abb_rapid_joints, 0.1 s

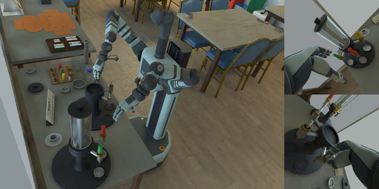R joints 142 44 60 130 46 -3 -42, 434 -101 966, 6 -1 -100, 76 64 4, 12, tips 13 26 105, 20 51 105, 5 51 106, -8 36 47. L joints 169 41 27 79 64 -34 -58, 501 400 1140, 0 -1 -100, -100 -6 0, 81, tips 13 10 103, 18 -89 104, 3 -89 105, -11 -90 102. Torso joints 624. Base. Camera 890 1030 1939, -45 -60 -66, -87 47 16
T_ROB_R: MoveAbsJ [142.4,44.0,59.7,129.7,46.2,-2.9,-41.7], vmax, fine, tool0;
T_ROB_R: g_MoveTo 12.1;
T_ROB_R: Set_thumb [12.5,26.2,104.7];
T_ROB_R: Set_index [19.6,50.8,104.7];
T_ROB_R: Set_middle [5.0,51.1,105.6];
T_ROB_R: Set_ring [-8.2,35.6,46.9];
T_ROB_L: MoveAbsJ [168.6,41.0,26.8,79.3,63.9,-33.9,-58.1], vmax, fine, tool0;
T_ROB_L: g_MoveTo 80.6;
T_ROB_L: Set_thumb [12.6,10.3,103.3];
T_ROB_L: Set_index [17.8,-89.0,104.3];
T_ROB_L: Set_middle [3.4,-89.5,105.3];
T_ROB_L: Set_ring [-10.6,-90.1,102.1];
Set_torso [624.2];
Set_base [0.0,0.0,0.0];

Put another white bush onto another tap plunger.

T_ROB_R: MoveAbsJ [142.4,43.9,59.7,129.6,46.2,-2.8,-41.6], vmax, fine, tool0;
T_ROB_R: g_MoveTo 18.9;
T_ROB_R: Set_thumb [12.5,21.7,104.7];
T_ROB_R: Set_index [19.6,55.4,104.7];
T_ROB_R: Set_middle [5.0,57.1,105.6];
T_ROB_R: Set_ring [-8.1,35.2,47.2];
Set_base [0.1,0.0,0.0];
